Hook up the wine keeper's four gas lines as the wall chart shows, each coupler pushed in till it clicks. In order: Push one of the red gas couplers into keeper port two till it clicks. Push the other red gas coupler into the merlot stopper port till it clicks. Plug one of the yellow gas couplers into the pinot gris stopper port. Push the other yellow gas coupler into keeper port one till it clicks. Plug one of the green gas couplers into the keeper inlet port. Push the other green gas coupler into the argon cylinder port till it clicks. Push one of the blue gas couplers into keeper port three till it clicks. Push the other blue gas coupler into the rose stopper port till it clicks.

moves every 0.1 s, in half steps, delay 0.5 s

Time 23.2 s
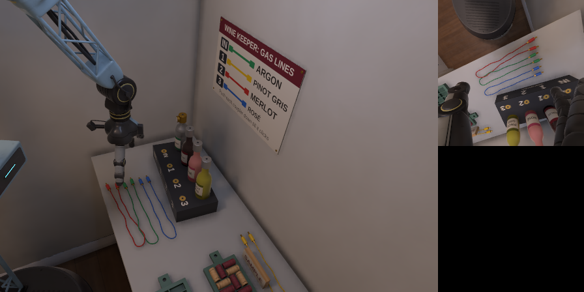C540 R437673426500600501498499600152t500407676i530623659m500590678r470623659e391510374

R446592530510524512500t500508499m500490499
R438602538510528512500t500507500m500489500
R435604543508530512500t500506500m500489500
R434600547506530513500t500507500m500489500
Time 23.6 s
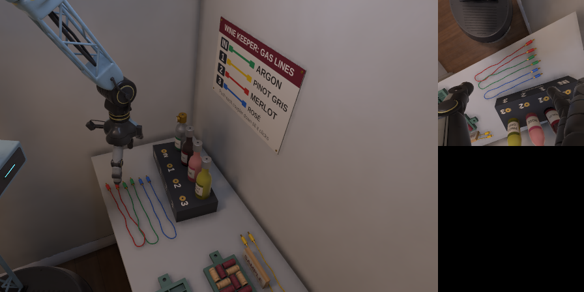C540 R433677427495600503504497600139t500417676i530622659m500580679r470622659e394512374

R440594546506530513500t500507500m500489500
R452584538505526509500t500508500m500489500
R466574528504520505500t500508500m500488500
R478562519503514503500t500509500m500488498
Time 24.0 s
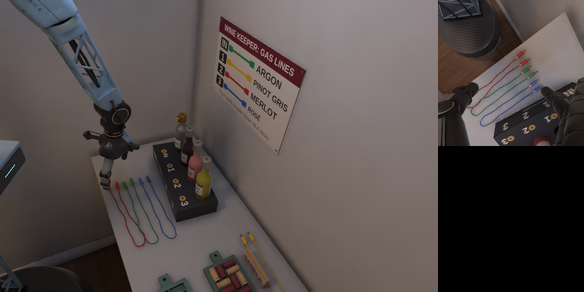C540 R421697435488599510523493597118t500426676i530622659m500567678r470622659e408523385

R492548508502508501500t500509500m500488493
R499530502t500509500m500488488
Rt500509500m500489485
Rt500509500m500490489
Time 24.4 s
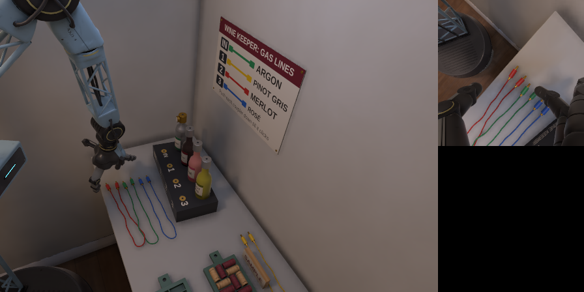C540 R410717443483597515543494590093t500435676i530622659m500552678r470622659e419537397

Rt500509498m500490494
Rt500510493m500497498
R500500500t500511488m500498499
Rt500511484m500497499
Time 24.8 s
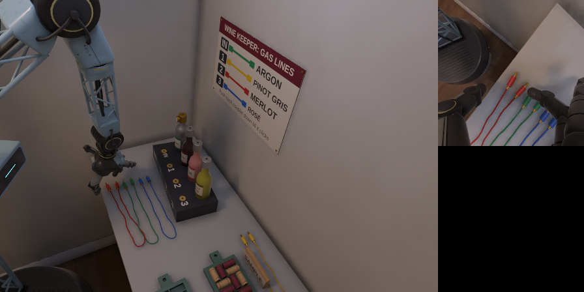C540 R409722444483597516545493589071t500443676i530622659m500537667r470622659e423543400

Rt500511487
Rt500510492
Rt500508497
Rt500497505i500502498m500496499r500502498
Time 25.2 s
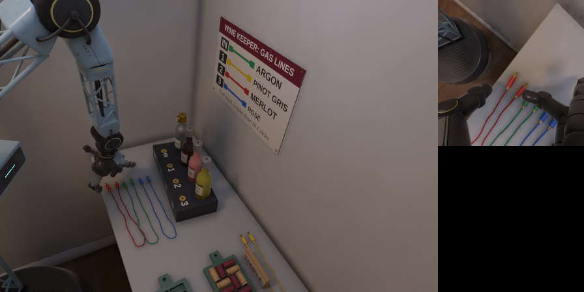C540 R409722444483597516545493589051t500456671i530622659m500530660r470622659e423543400

Rt500493504m500499500
Rt500496500
R500502500t500502497i500503497r500503497
R496512501m500501500
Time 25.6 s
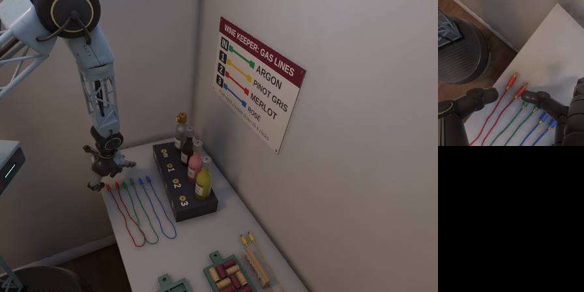C540 R409722444483597516545493589035t500469657i530622659m500527660r470622659e423543400

R493520504
R489526505t500503500
R489528505t500503499i500503497m500498499r500503497
R491530505t500507498i500500499m500491497r500500499
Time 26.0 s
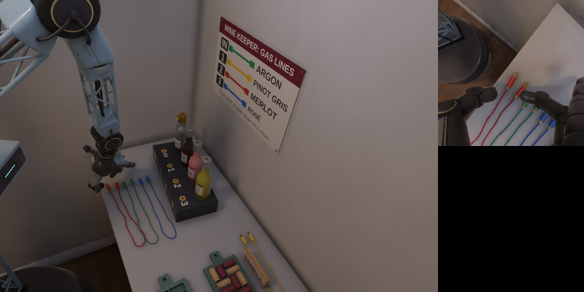C540 R409722444483597516545493589038t500465659i530621660m500526660r470621660e423543400

R493528504t500502500i500504497m500501501r500504497
R495526504i500503497m500503501r500503497
R499522502t500499501i500506495r500503497
R500520500r500505496
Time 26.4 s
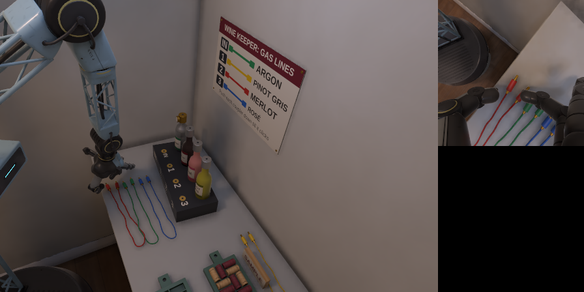C540 R407728445483597516545493589034t500469658i530621661m500526659r470621661e425547404

R499518498r500505496
R499514498r500508493
R500510500r500504496
hold
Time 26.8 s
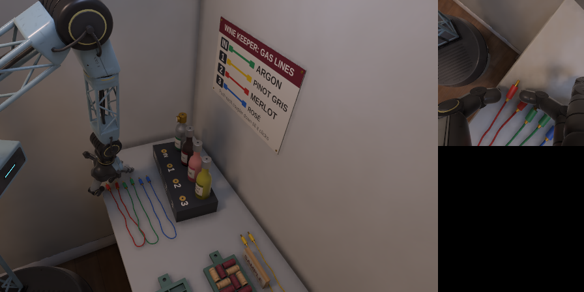C540 R406733446483597516545493589032t500471658i530620661m500526660r470619662e427553407

hold
R500504500
R500506500t500502500m500499500
Rt500505501m500495500
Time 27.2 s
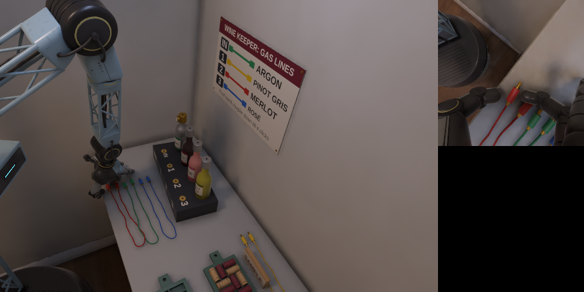C540 R406736446483597516545493589033t500471657i530624657m500527660r470625657e428555409

Rt500504501
R501506502m500495500
Rt500502501m500495500
Rt500502501m500495500
Rm500495500
